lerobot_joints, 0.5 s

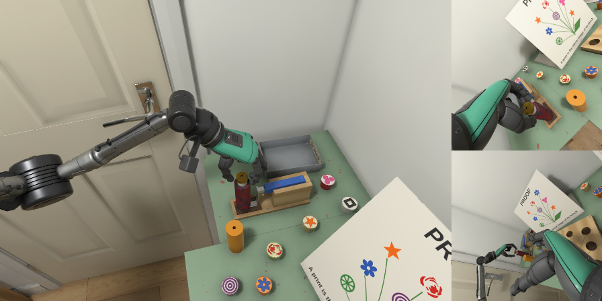R joints 2 22 -8 113 92 -50 42, 440 -46 242, -13 99 10, 95 15 -26, 96, tips 15 -12 123, 21 106 124, 4 106 125, -13 107 122, -28 104 102. L joints 24 36 0 94 42 -78 -10, 544 364 148, -1 3 -100, -98 22 1, 34, tips 15 -22 125, 24 -72 126, 7 -71 125, -10 -41 64, -22 -40 58. Torso joints 318. Base. Camera 473 -11 691, 7 65 -76, 98 -19 -7
{"right_j1.pos": 1.6, "right_j2.pos": 22.4, "right_j3.pos": -7.6, "right_j4.pos": 112.8, "right_j5.pos": 92.0, "right_j6.pos": -50.1, "right_j7.pos": 41.7, "right_grip.pos": 100, "right_thumb_x.pos": 14.9, "right_thumb_y.pos": -12.0, "right_thumb_z.pos": 123.1, "right_index_x.pos": 21.1, "right_index_y.pos": 105.6, "right_index_z.pos": 124.2, "right_middle_x.pos": 3.9, "right_middle_y.pos": 106.3, "right_middle_z.pos": 125.3, "right_ring_x.pos": -12.6, "right_ring_y.pos": 106.7, "right_ring_z.pos": 121.6, "right_little_x.pos": -28.1, "right_little_y.pos": 104.4, "right_little_z.pos": 102.2, "left_j1.pos": 24.1, "left_j2.pos": 36.3, "left_j3.pos": -0.1, "left_j4.pos": 94.3, "left_j5.pos": 42.3, "left_j6.pos": -78.4, "left_j7.pos": -9.8, "left_grip.pos": 36, "left_thumb_x.pos": 15.3, "left_thumb_y.pos": -21.8, "left_thumb_z.pos": 124.8, "left_index_x.pos": 23.7, "left_index_y.pos": -71.6, "left_index_z.pos": 125.8, "left_middle_x.pos": 6.7, "left_middle_y.pos": -71.0, "left_middle_z.pos": 125.3, "left_ring_x.pos": -10.1, "left_ring_y.pos": -40.9, "left_ring_z.pos": 64.4, "left_little_x.pos": -21.6, "left_little_y.pos": -39.7, "left_little_z.pos": 58.3, "t1.pos": 318.5, "forward.pos": 0.0, "left.pos": 0.0, "turn_left.pos": 0.0}

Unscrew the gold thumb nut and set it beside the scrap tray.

{"right_j1.pos": 1.6, "right_j2.pos": 22.4, "right_j3.pos": -7.5, "right_j4.pos": 112.8, "right_j5.pos": 92.0, "right_j6.pos": -50.1, "right_j7.pos": 41.7, "right_grip.pos": 100, "right_thumb_x.pos": 14.9, "right_thumb_y.pos": -12.0, "right_thumb_z.pos": 123.1, "right_index_x.pos": 21.1, "right_index_y.pos": 105.6, "right_index_z.pos": 124.3, "right_middle_x.pos": 3.9, "right_middle_y.pos": 106.3, "right_middle_z.pos": 125.3, "right_ring_x.pos": -12.6, "right_ring_y.pos": 106.7, "right_ring_z.pos": 121.6, "right_little_x.pos": -28.1, "right_little_y.pos": 104.3, "right_little_z.pos": 102.2, "left_j1.pos": 49.8, "left_j2.pos": 36.8, "left_j3.pos": -12.6, "left_j4.pos": 57.1, "left_j5.pos": 71.5, "left_j6.pos": -98.6, "left_j7.pos": -79.9, "left_grip.pos": 36, "left_thumb_x.pos": 15.4, "left_thumb_y.pos": -21.8, "left_thumb_z.pos": 124.8, "left_index_x.pos": 24.2, "left_index_y.pos": -72.0, "left_index_z.pos": 125.8, "left_middle_x.pos": 6.7, "left_middle_y.pos": -71.5, "left_middle_z.pos": 125.3, "left_ring_x.pos": -10.0, "left_ring_y.pos": -39.9, "left_ring_z.pos": 65.8, "left_little_x.pos": -21.3, "left_little_y.pos": -39.7, "left_little_z.pos": 58.4, "t1.pos": 318.1, "forward.pos": -0.1, "left.pos": -0.1, "turn_left.pos": 0.0}
